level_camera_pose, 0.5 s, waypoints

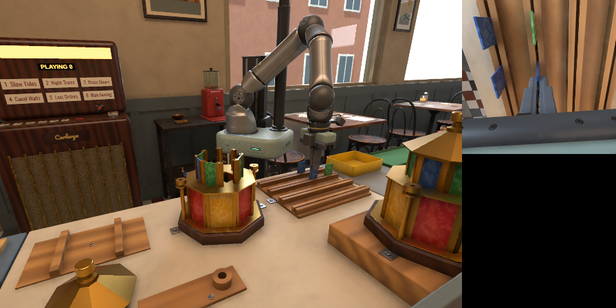R 275 299 754, 0 100 0, 43 0 -90, 2. Base. Camera 362, -1 32 95, 100 2 0
R569575439500600500543500410002 B500500500

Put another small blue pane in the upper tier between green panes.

R562552433500600500543500410000
